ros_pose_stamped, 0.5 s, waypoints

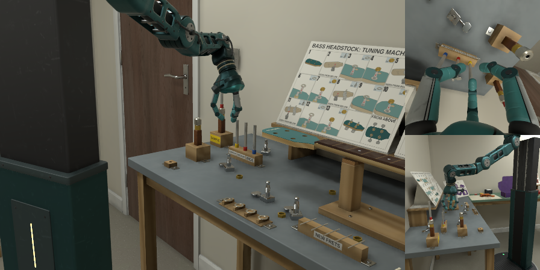R 637 -21 1000, 14 5 -99, 49 86 11, 32, tips 0 -24 152, 21 12 153, -21 12 153. Base. Camera -754 -760 1362, 82 50 -26, 52 -85 0
pose: {position: {x: 0.6373, y: -0.0209, z: 1.0001}, orientation: {x: 0.257, y: 0.964, z: 0.040, w: 0.059}}
gripper: {position: 0.0320}
thumb: {thumb_x: 0.0000, thumb_y: -0.0240, thumb_z: 0.1525}
index: {index_x: 0.0209, index_y: 0.0121, index_z: 0.1525}
middle: {middle_x: -0.0215, middle_y: 0.0124, middle_z: 0.1529}
base: {forward: 0.0000, left: 0.0000, turn_left: 0.000}

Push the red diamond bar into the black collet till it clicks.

pose: {position: {x: 0.6594, y: -0.0303, z: 1.0072}, orientation: {x: -0.118, y: 0.993, z: 0.019, w: 0.017}}
gripper: {position: 0.0321}
thumb: {thumb_x: 0.0000, thumb_y: -0.0242, thumb_z: 0.1525}
index: {index_x: 0.0213, index_y: 0.0121, index_z: 0.1526}
middle: {middle_x: -0.0216, middle_y: 0.0120, middle_z: 0.1529}
